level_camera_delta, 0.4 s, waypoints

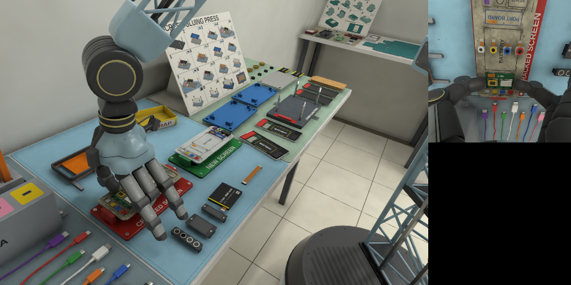R -140 449 434, 0 100 0, 82 0 -57, 48, tips 0 -37 158, 30 125 157, 0 34 160, -30 124 157. Camera 1285, 5 56 83, 100 -10 0

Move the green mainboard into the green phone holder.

R500500500500499500480t500506499i500496503m500494500r500497502
